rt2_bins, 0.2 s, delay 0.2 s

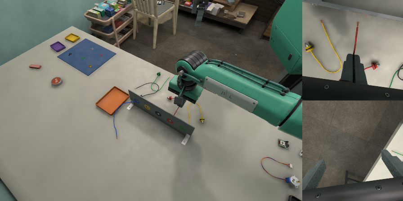R 548 -97 225, 0 0 -100, 0 100 0, 110. L 623 278 65, 1 -1 -100, 83 -55 1, 2. Camera 728 624 589, 3 -56 -82, -100 -3 -1

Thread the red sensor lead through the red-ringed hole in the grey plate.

0 128 128 128 128 128 128 0 128 128 128 128 128 128 254
